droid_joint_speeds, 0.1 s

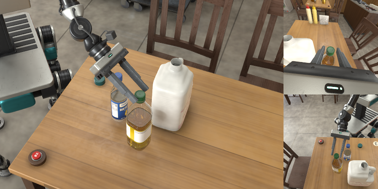R joints -45 56 -28 83 -47 -21 -118, 725 388 279, 70 44 -56, 54 -84 1, 50. Torso joints 276. Camera 1453 68 1205, -59 27 -76, 39 92 2

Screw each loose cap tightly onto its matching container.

[0.29, 0.08, 0.02, -0.21, -0.84, -0.61, 0.24, 0.61, 0.004]
